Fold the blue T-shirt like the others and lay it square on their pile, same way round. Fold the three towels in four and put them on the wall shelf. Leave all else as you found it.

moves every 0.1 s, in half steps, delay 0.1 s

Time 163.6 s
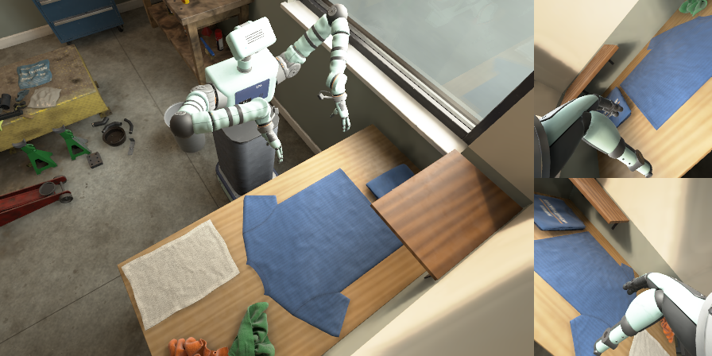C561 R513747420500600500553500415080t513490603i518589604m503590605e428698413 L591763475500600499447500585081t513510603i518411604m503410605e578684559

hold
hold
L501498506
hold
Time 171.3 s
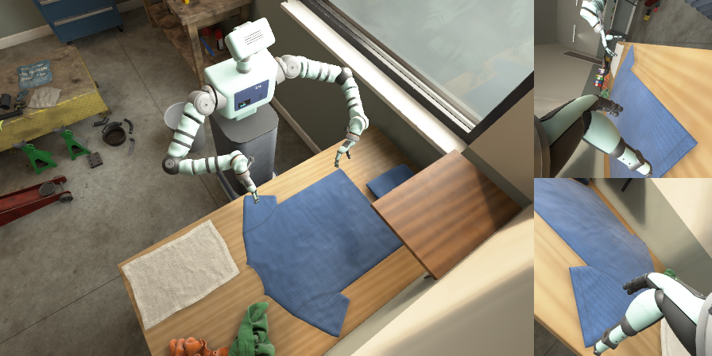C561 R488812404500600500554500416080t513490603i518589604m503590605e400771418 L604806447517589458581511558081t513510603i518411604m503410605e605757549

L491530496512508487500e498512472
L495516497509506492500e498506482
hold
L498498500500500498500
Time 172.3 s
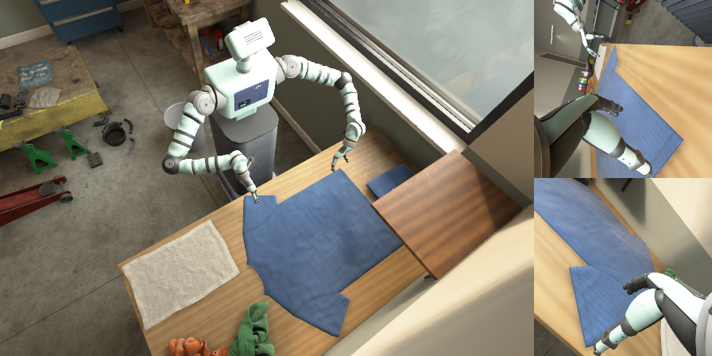C561 R488812404500600500554500416080t513490603i518589604m503590605e400771418 L602813446523591464584500554081t513510603i518411604m503410605e604760543

hold
L498494502
hold
hold
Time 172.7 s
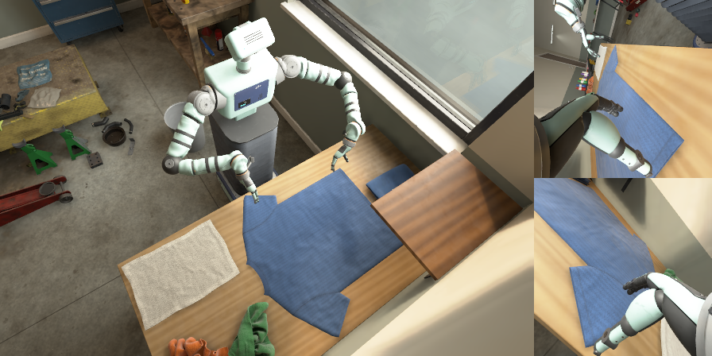C561 R488812404500600500554500416080t513490603i518589604m503590605e400771418 L602812446523591464584500554081t513510603i518411604m503410605e604760543

R498508502t500503501i500497501m500497500 L500508500t500497501i500503501m500503500
R496520501t500509501i500491501m500491500 L500520502t500492501i500509501m500509500
R494524501t500512501i500489501m500488500 L498524502t500488501i500511501m500512500
R494524501t500512500i500488500m500488500 L498522502t500488500i500512500m500512500
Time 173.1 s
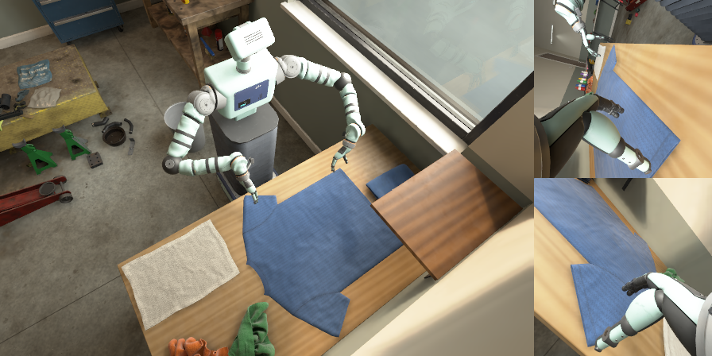C561 R488815404500600500554500416080t513493604i518585605m503586605e400772419 L602815446523591464584500554081t513507604i518415605m503414605e604761543

R494524501t500504500i500499500m500499500 L500524502t500496500i500501500m500501500
R494522501t501519500i500488501m500494500 L500524502t500481500i500512501m500506500
R494522501t500503500i500497500m500496500 L500522502t500497500i500503500m500504500
R494524501t500515499i500491500m500494500 L500522502t501485499i500509500m500506500
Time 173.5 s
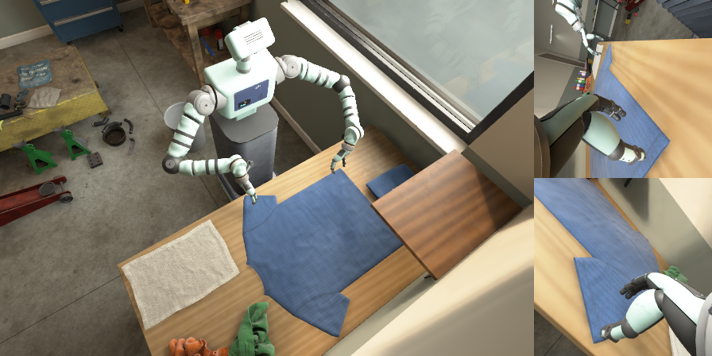C561 R487821404500600501554501416052t513509605i518572606m503576605e399775421 L603822446523591464584500554052t513491605i518428606m504424605e603764542

R496522501t499495499i500502499m500498500 L500522502t500505499i500498499m500502500
R496520501 L500520502
R496516503t500492500 L498516502
R498512502 L498512502
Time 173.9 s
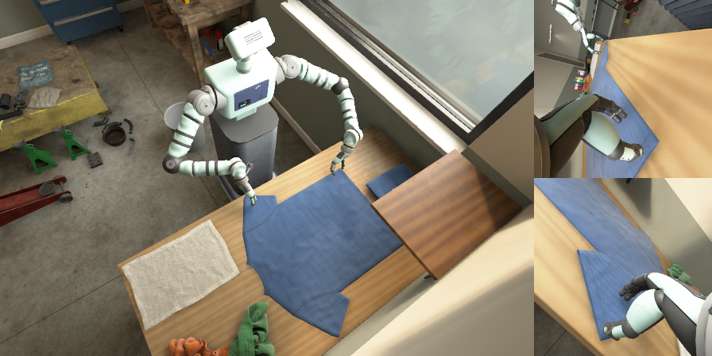C561 R486827403500600500554500416051t512509604i518572605m504573605e398777423 L603827446523591464584500554051t513492604i518428605m504428605e602767542

R500510502 L498508502
R498510500 L498508500
R498510500 L498510500
R498510500 L498508502
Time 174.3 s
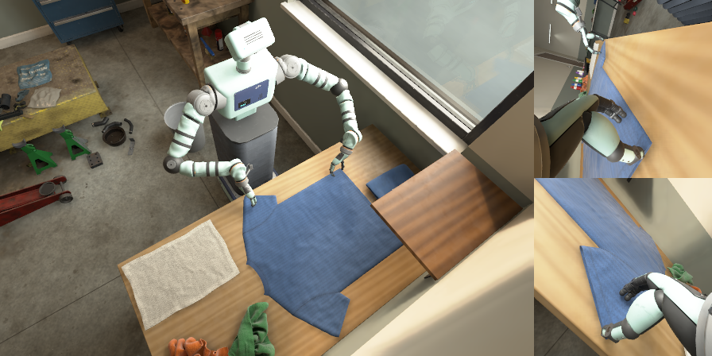C561 R486830404500600500554500416054t513506604i518573605m504573605e398778424 L603830446523591464584500554053t513494604i518427605m504428605e601769541

L498504502
hold
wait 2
R500502502t500506500i500495500m500495500 L498502500t500494500i501505500m500505500
R500504502 L498504500
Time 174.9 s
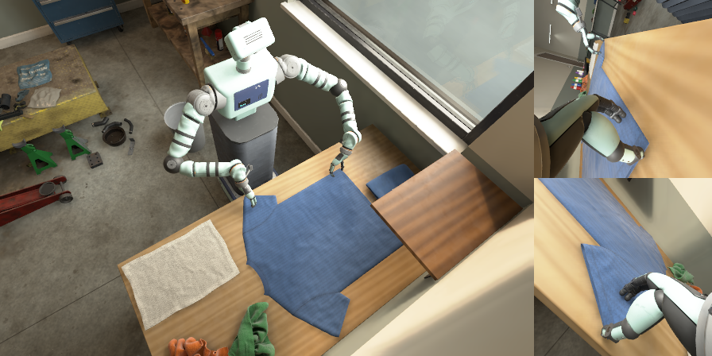C561 R486831404500600500554500416054t513506604i518573605m504573605e399779424 L603831446523590464584500554054t513494604i517427605m504428605e600770541

R498504502500500500500i500495500m500495500 Lt500494500i501505500m500505500
Rt500505500i500495500m500495500 L500504502t500495500i501505500m500505500
Ri500495500m500495500 Lt500496500i501505500m500505500
Rt500504500i500495500 Lt500496501m500505500
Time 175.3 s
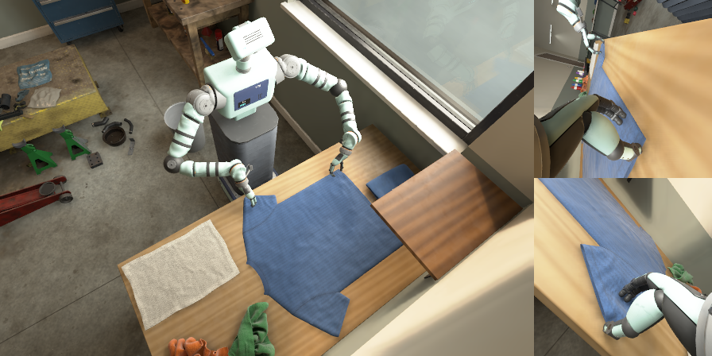C561 R486831404500600500554499416045t513511604i518569605m504569605e399779424 L603831446522590463584501554044t513488604i517429605m504433605e600770541

Rt500504500i500495500m500495500 Li501506501m500505500
Rt500504500i500495500 Lt500496500m500505500
Rt500504500i500495500m500495500 Lt500496500m500505500
Rt500504500i500495500m500496500 Lt500495500i501500500m500505500
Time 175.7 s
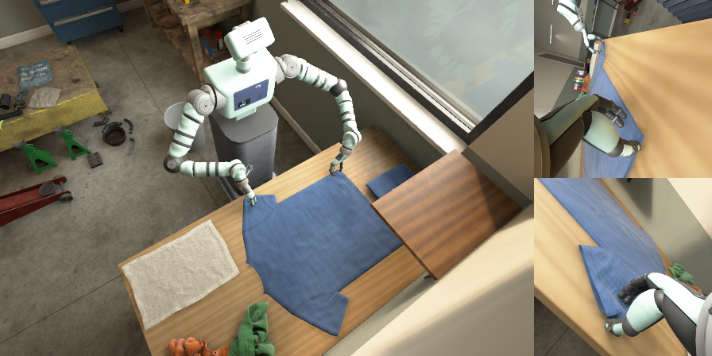C561 R486831404500600499554499416037t513515604i518565605m504564605e399779424 L603831446522590463584501554037t512484605i517430606m504440605e600770541

Rt500504500i500495500m500496500 Lt500496500m500505500
Rt500504500i500495500m500496500 Lt500495500i501499500m500505500
Rt500504500i500494500m500496500 Lt500495500m500505500
Rt500504500i500494500m500496500 Lt501495500m500505500
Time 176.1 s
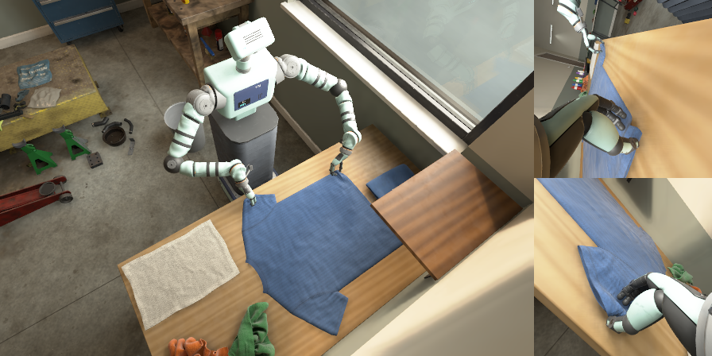C561 R486831403500600499554499416030t513519605i518562606m504561605e399779424 L603831446522590463584501554029t512479605i517429605m504446605e600770541

Rt500504500i500494500m500495500 Lt501495500i501500500m500505500
Rt500504500i500493500 Lt500495500m500506500
Rt500504500i500493499m500495500 Lt500495500m500506500
Rt500504500i500492499m500495500 Lt500495500i501500500m500506500
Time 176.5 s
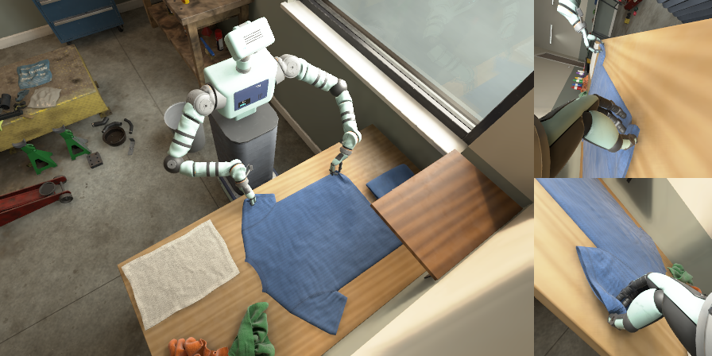C561 R486831403501600499554499416021t513523605i518557606m504557605e399779424 L603831446522590463584501554021t512474605i517429605m504452606e600770541

Rt500504500i500493499m500495500 Lt500495499m500506499
Rt500505500m500495500 Lt501494499m500506499
Rt500505500i500495500m500495500 Lm500507499
Rt500505500i500495500m500495500
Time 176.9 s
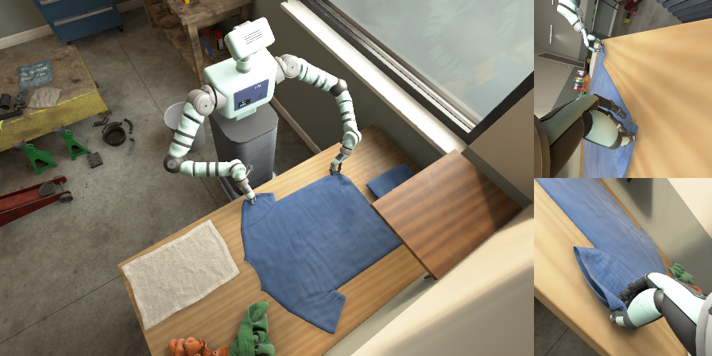C561 R486831404500600500554499416011t513528605i518551605m504551605e399779424 L603831446522590463584501554015t512470605i517429605m504457606e600770541

Rt500505500i500495500m500495500 Lt500495500m500502499
Rt500505500i500494500m500495500 Lt501491497i501506500m500505497
Rt500506500i500494500m500495500 Lt503475488i500517498m501511493
Rt500507499i500496499m500494499 Lt506462476i500528494m502517490
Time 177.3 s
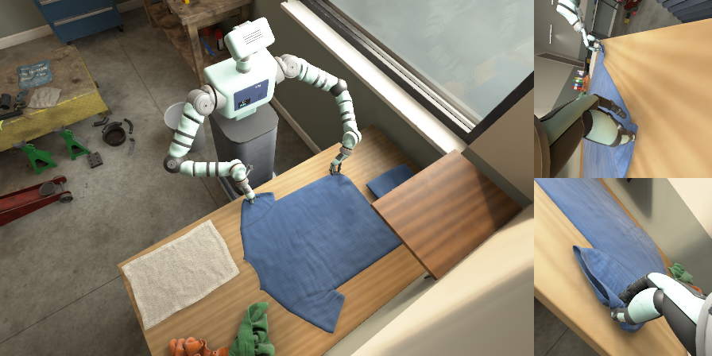C561 R486831403500600500554499416003t513531605i518547606m504546606e399779424 L603831446522590464584501554012t512469605i517429605m503458607e600770541

Ri499499499m500496499 Lt506463473i500528492m502519488
Rt501517494i498488496m500495498 Lt503475481i500519494m502516490
Rt503533483i497477489m501490494 Lt503478483m501507495
Rt507544470i497468481m501484490 Li500521493m500501500
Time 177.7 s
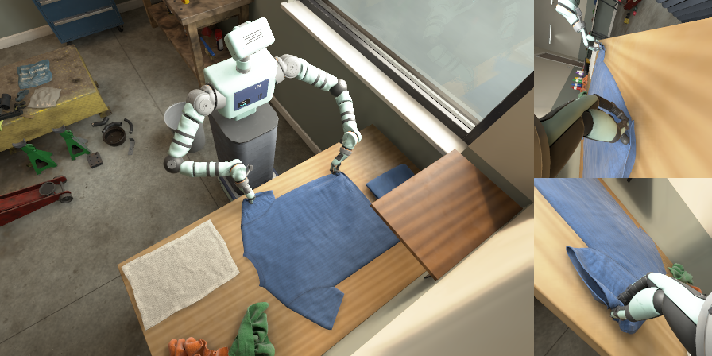C561 R486831404500600500554500416000t513532606i518546606m503545606e399779424 L603831446522590464584501554000t516450597i517440604m505474597e600770541

R496500501t507546468i497468480 L500500500t503479483
R496494503 L500494502t503479483i501522493
R496490503 L499488504
R495486503 L499486504t503479483i500523492
